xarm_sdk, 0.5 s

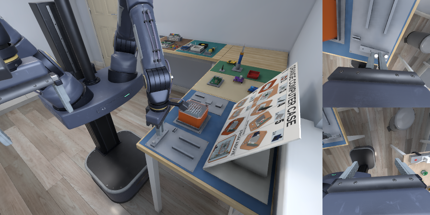R 362 -300 273, 0 0 -100, 0 -100 0, 110. L 454 -16 51, 0 0 -100, 26 -97 0, 11. Base. Camera 716 -312 484, -50 60 -62, 78 62 -4
right.set_servo_cartesian([362.4, -300.2, 273.0, -179.9, 0.1, 0.0])
right.set_gripper_position(850)
left.set_servo_cartesian([454.4, -16.0, 51.5, 180.0, 0.0, 15.0])
left.set_gripper_position(82)
base.move(0.0, 0.0, 0.0)

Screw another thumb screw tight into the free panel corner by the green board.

right.set_servo_cartesian([362.5, -300.3, 273.0, -180.0, 0.0, 0.0])
left.set_servo_cartesian([488.0, 36.3, 85.7, 180.1, 0.1, 75.6])
left.set_gripper_position(54)
